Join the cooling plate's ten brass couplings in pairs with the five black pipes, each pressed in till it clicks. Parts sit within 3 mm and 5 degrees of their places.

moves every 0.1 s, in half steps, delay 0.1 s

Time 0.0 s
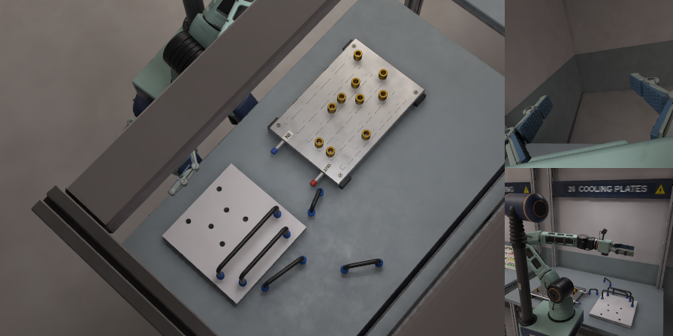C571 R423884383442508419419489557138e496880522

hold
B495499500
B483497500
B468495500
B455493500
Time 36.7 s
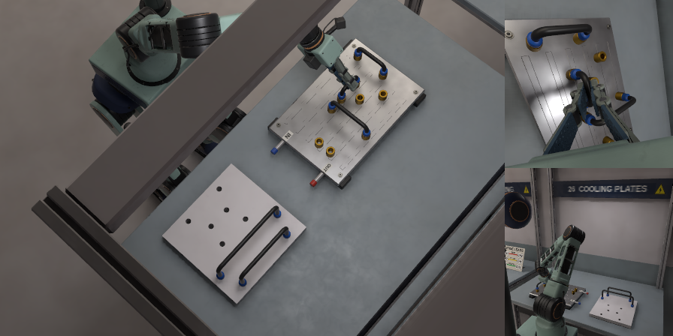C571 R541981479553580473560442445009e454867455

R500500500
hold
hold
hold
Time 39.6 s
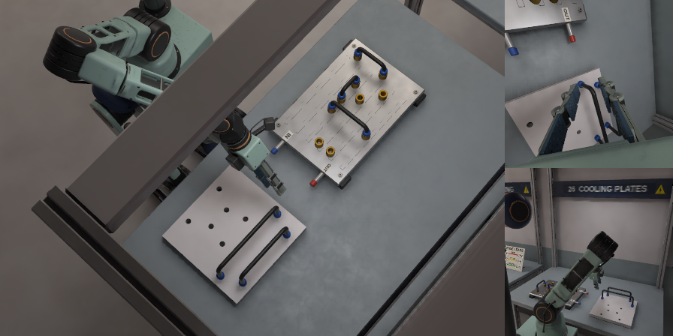C571 R485965398538587469565450442039e383865443

R438512421497502501500
R438514424
R442516432
R456514451499502502500
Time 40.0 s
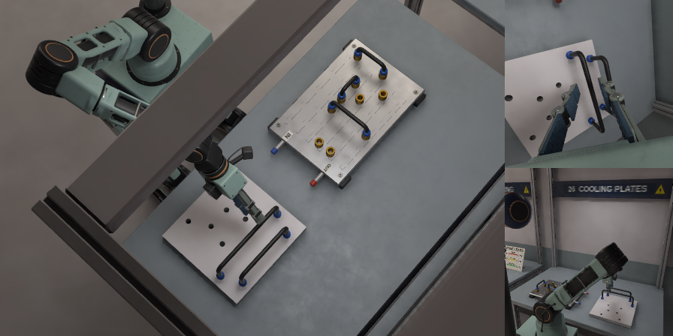C571 R472968382538587468565450442039e372874439

R472510466
R489504485
R496502495
hold
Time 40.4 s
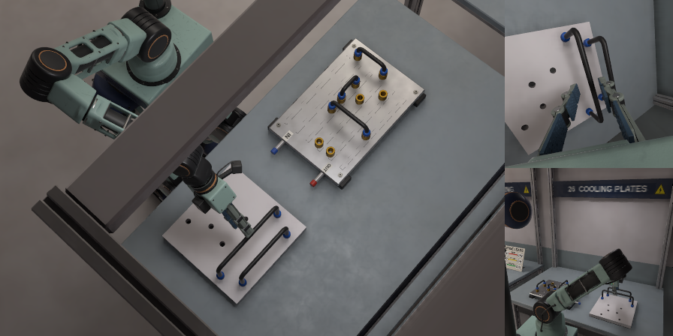C571 R468970378537587467564450442039e370876438

hold
hold
hold
R503510495498500499496
R509520487498500499491
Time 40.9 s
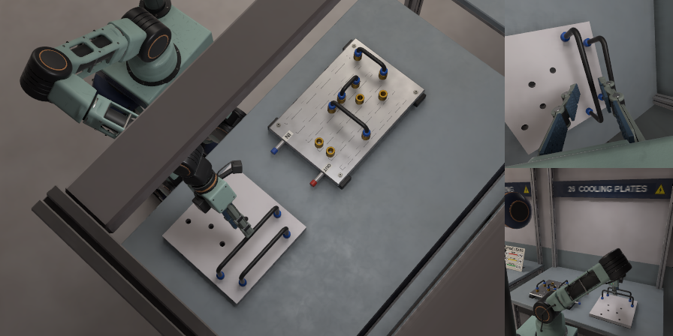C571 R468970378537587467564450442039e371876438

R514532480
R515538479499502502500
R511532483
R510520490
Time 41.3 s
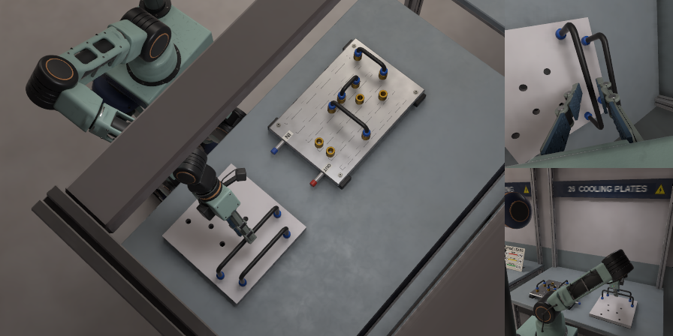C571 R471977374537587466564450442030e375878432

R503510495500500500500
hold
hold
R500500500500500500469
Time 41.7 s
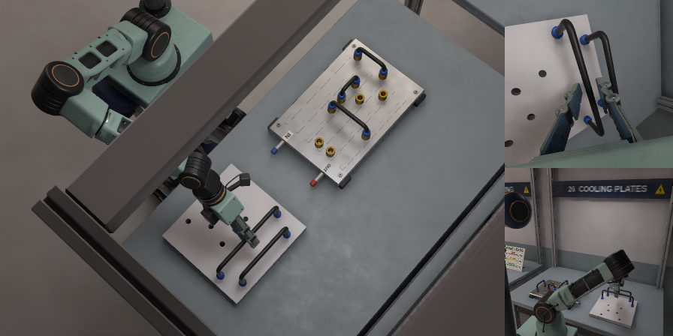C571 R472979373537587466564450442030e376879431

R500500500
hold
hold
hold
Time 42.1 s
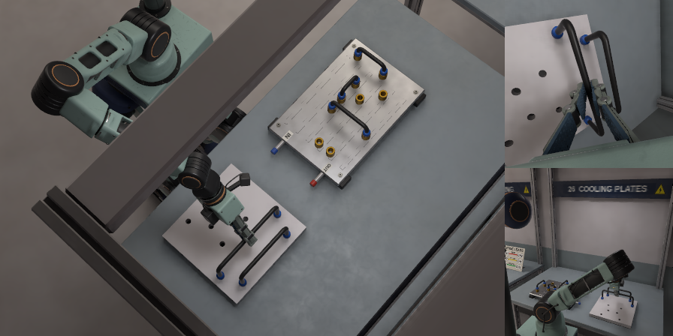C571 R472979373537587466564450442010e376879431

hold
hold
hold
R500494500
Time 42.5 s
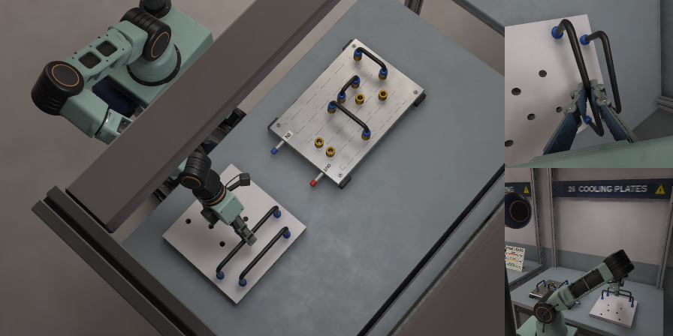C571 R472979373537587466564450442009e376879431

R500488500
R500478500
R502468501
R510456510
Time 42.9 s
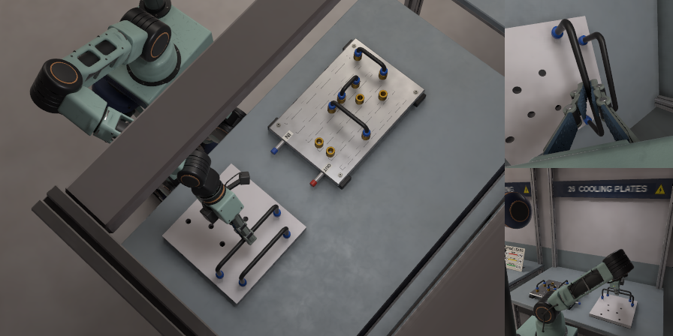C571 R472974373537587466564450442009e375878433

R523448520502500501500
R541442535
R556444550503500502500
R565450561
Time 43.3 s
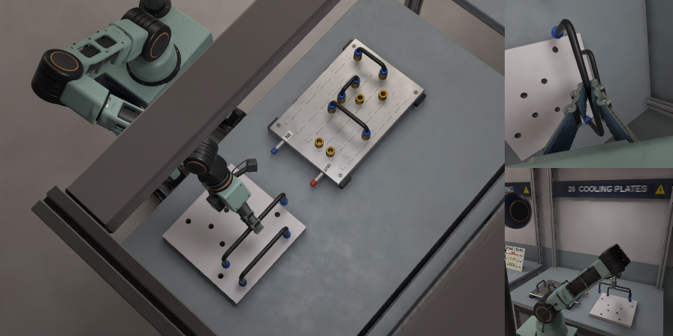C571 R480962380536587467565451441009e380872437

R570456565503498502500
R570464567
R572470568502500501500
R571476573502500501500
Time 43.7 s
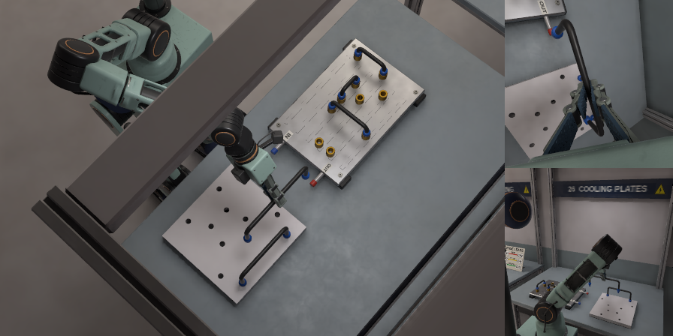C571 R496954395535588468565453441009e391865440

R571480573
R571484573
R570486575
R570488579
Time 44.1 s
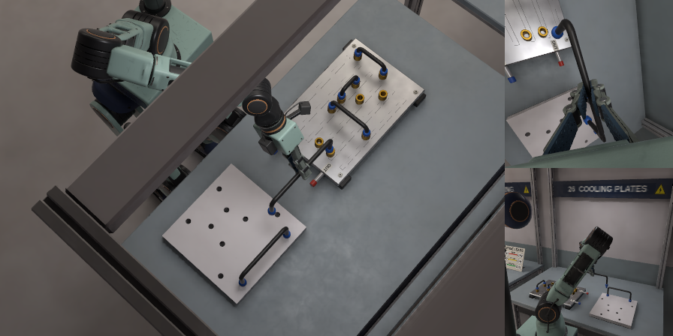C571 R511950411534589469566453441009e405861443

R568492578
R568494581
R567498579498498499500
R566504581
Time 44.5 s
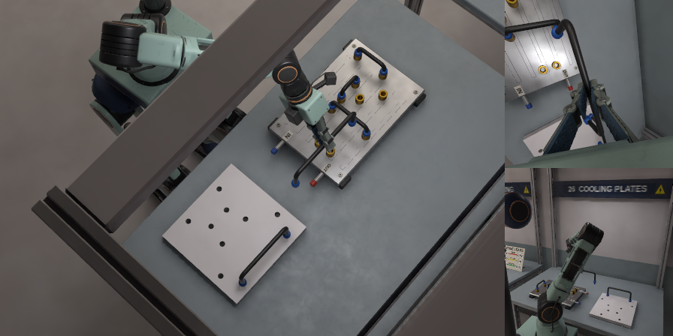C571 R526949429535588469566453441009e419859447

R567510582
R561520581499500497500
R558528578498500496500
R552536572498498496500e568520507
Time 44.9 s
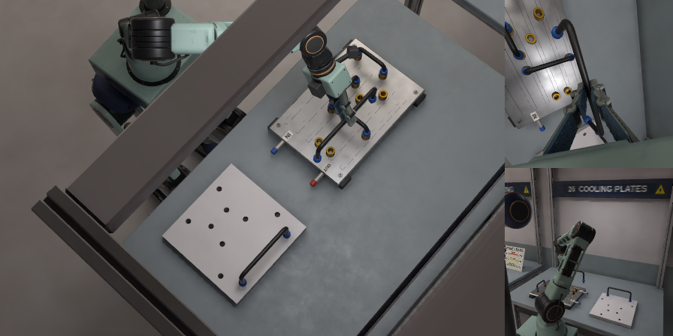C571 R540953446536588467565452442009e435860450

R543538558e558522503
R527534538501500496500e540516501
R513522521
R503510507
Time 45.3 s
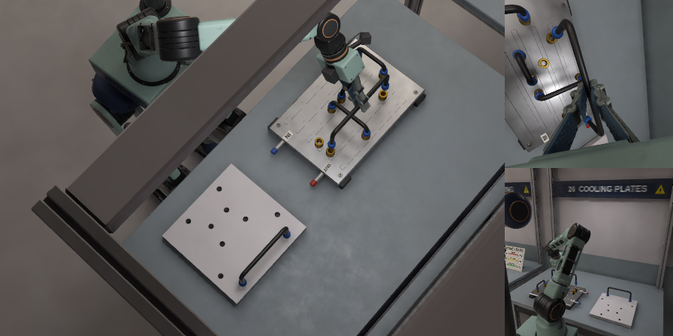C571 R546960455538586467564450442009e445864451

R500502500500498500500
R500500500
hold
R500500500
R498508499500502500500
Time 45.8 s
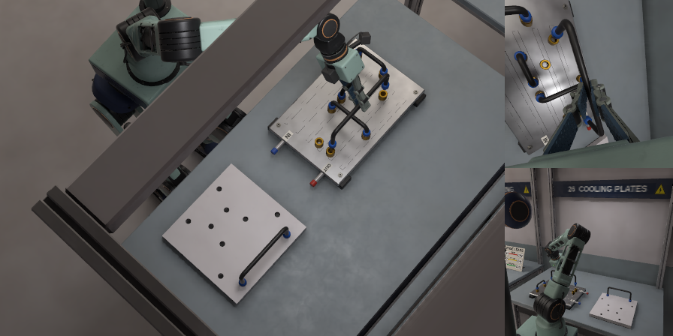C571 R546961456538586467565450443009e445864451

R497518498
R498526499
R498530499
R497530501
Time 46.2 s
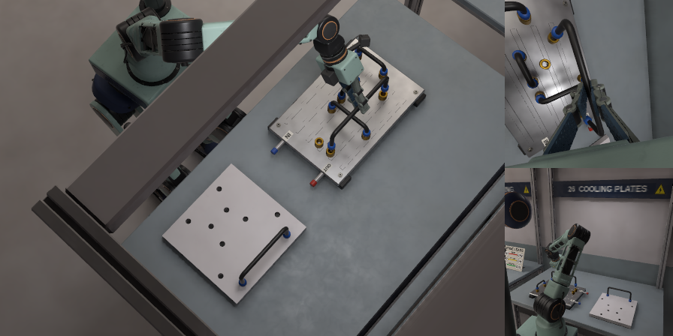C571 R546965455538586467564450442009e447866450

R497526501500502500500
R500522500
R500520500
R500516500
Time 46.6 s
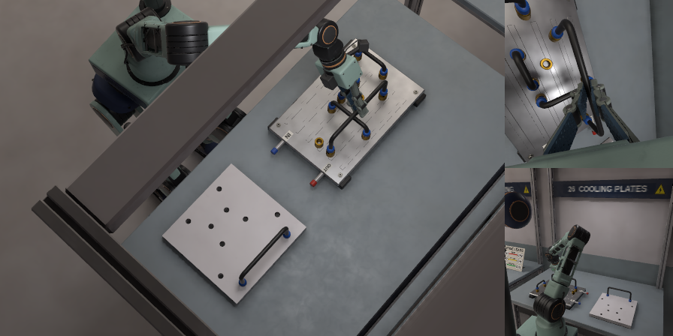C571 R546970455538586466564450442009e449867450

R499512502
hold
hold
R500504500
R500496500
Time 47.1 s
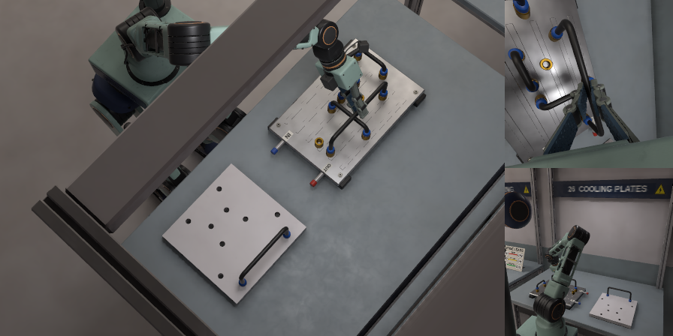C571 R546971455538586466564449442009e449867450

hold
hold
hold
R500498500500500500517
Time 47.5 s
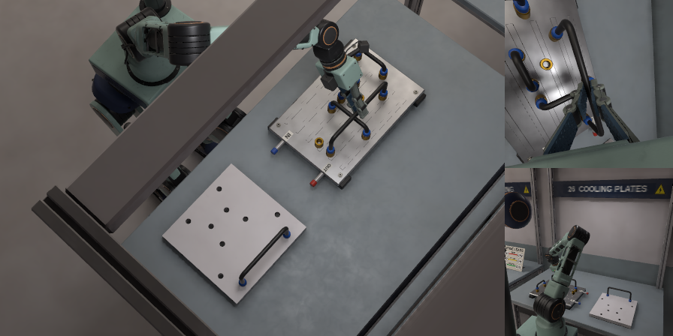C571 R546971455538586466564449442009e449867450

R500500500
hold
hold
hold
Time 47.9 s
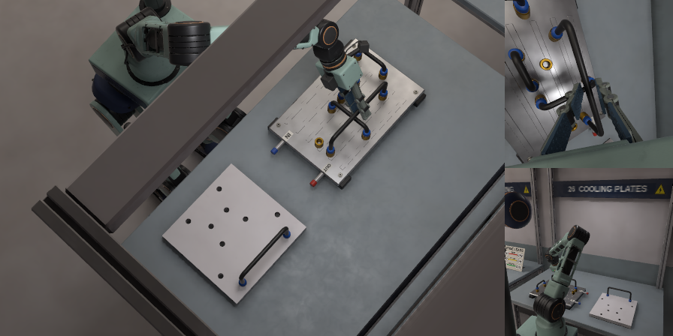C571 R546971455538586466564449442027e449867450

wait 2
R495492504
R491480506
R483464508
R476454500502500501505
